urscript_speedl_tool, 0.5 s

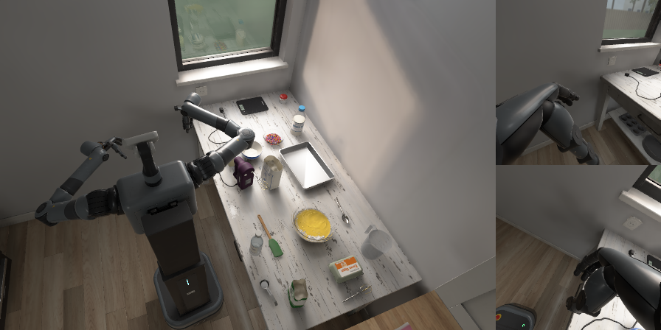R -286 1268 1265, -5 90 -43, -28 40 87, 42, tips 17 18 123, 26 76 125, 6 76 124, -15 76 121. L -621 1312 1129, 57 80 16, 25 2 -97, 96, tips 17 13 122, 29 -106 123, 6 -107 125, -18 -107 121. Base. Camera 1552, 5 78 62, 100 -6 0

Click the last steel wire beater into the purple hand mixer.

speedl(in_tool([0.000, 0.001, -0.001, -0.01, 0.01, 0.01]), a=5) # right
rq_move(144) # right
set_thumb([0.000, 0.000, 0.000]) # right
set_index([0.000, 0.000, 0.000]) # right
set_middle([0.000, 0.000, 0.000]) # right
set_ring([0.000, 0.000, 0.000]) # right
speedl(in_tool([0.000, 0.000, -0.001, 0.00, 0.00, 0.00]), a=5) # left
rq_move(0) # left
set_thumb([0.000, 0.000, 0.000]) # left
set_index([0.000, 0.000, 0.000]) # left
set_middle([0.000, 0.000, 0.000]) # left
set_ring([0.000, 0.000, 0.000]) # left
set_base([-0.151, 0.000, -0.002])
